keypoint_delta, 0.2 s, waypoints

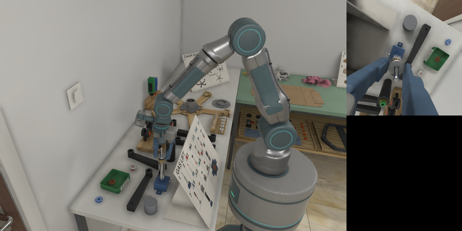R -60 719 868, -12 99 2, -98 -12 17, 36. Base. Camera 908, 1 52 86, 100 -1 0

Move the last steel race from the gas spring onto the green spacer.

R500500501495500500506501498 B500500500
